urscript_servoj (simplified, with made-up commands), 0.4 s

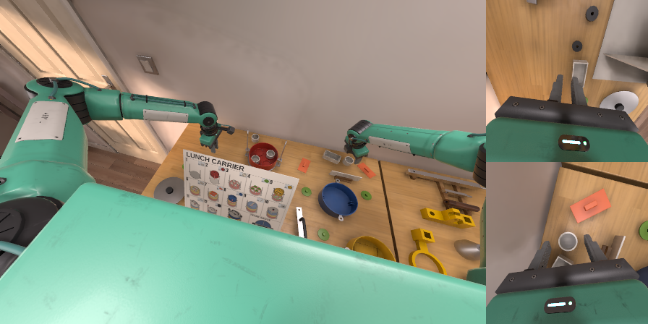R joints 84 34 -125 66 -106 59 -68, 716 -407 64, 16 -37 -92, -92 -39 0, 66. L joints 82 49 -108 103 78 -68 -40, 549 265 122, 0 0 -100, -99 13 0, 17. Torso joints 841. Base. Camera 125 17 738, 52 13 -84, 25 -97 0
right: servoj([1.4697, 0.5943, -2.1796, 1.1550, -1.8429, 1.0313, -1.1807])
right: rq_move(103)
left: servoj([1.4337, 0.8595, -1.8928, 1.8055, 1.3630, -1.1786, -0.6963])
left: rq_move(216)
set_torso([0.841])
set_base([0.000, 0.000, 0.0000])

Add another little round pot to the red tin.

right: servoj([1.4500, 0.5837, -2.1780, 1.1309, -1.8440, 1.0189, -1.1837])
set_base([0.000, 0.000, 0.0004])
